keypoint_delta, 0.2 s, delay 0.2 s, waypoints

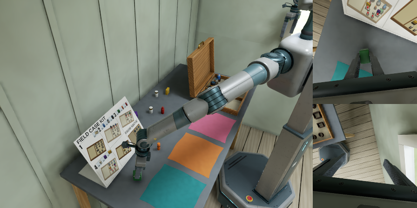R 1026 643 1760, 0 100 0, 81 0 59, 128. L -97 996 716, -17 99 0, -2 0 100, 29. Base. Camera 1045, 0 61 80, 100 0 0

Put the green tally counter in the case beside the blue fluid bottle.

R501500500500500500500501500 L516438516500500495500500505 B500500500
